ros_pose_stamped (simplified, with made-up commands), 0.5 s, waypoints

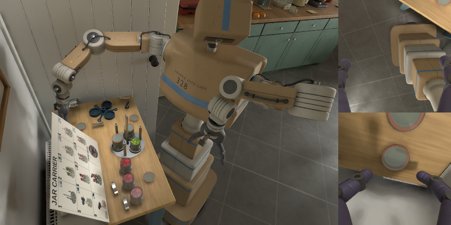R 485 -510 67, 20 -5 -98, 29 96 0, 64, tips 0 -41 146, 0 40 146. L 295 195 273, 0 0 -100, -1 -100 0, 126, tips 0 75 146, 0 -74 147. Base. Camera 817 322 955, -61 -37 -70, -60 79 10
right_pose: {position: {x: 0.4847, y: -0.5104, z: 0.0669}, orientation: {x: 0.145, y: 0.984, z: -0.013, w: 0.102}}
right_gripper: {position: 0.0645}
right_thumb: {thumb_x: 0.0000, thumb_y: -0.0407, thumb_z: 0.1458}
right_index: {index_x: 0.0000, index_y: 0.0404, index_z: 0.1464}
left_pose: {position: {x: 0.2949, y: 0.1947, z: 0.2735}, orientation: {x: -1.000, y: 0.003, z: -0.001, w: 0.001}}
left_gripper: {position: 0.1261}
left_thumb: {thumb_x: 0.0000, thumb_y: 0.0746, thumb_z: 0.1460}
left_index: {index_x: 0.0000, index_y: -0.0741, index_z: 0.1465}
base: {forward: 0.0000, left: 0.0000, turn_left: 0.000}

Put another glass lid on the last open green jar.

right_pose: {position: {x: 0.4864, y: -0.5084, z: 0.0156}, orientation: {x: 0.155, y: 0.982, z: -0.016, w: 0.111}}
right_gripper: {position: 0.0649}
right_thumb: {thumb_x: 0.0000, thumb_y: -0.0413, thumb_z: 0.1459}
right_index: {index_x: 0.0000, index_y: 0.0409, index_z: 0.1463}
left_pose: {position: {x: 0.2948, y: 0.1952, z: 0.2734}, orientation: {x: -1.000, y: 0.003, z: 0.000, w: 0.001}}
base: {forward: 0.0000, left: 0.0001, turn_left: 0.000}
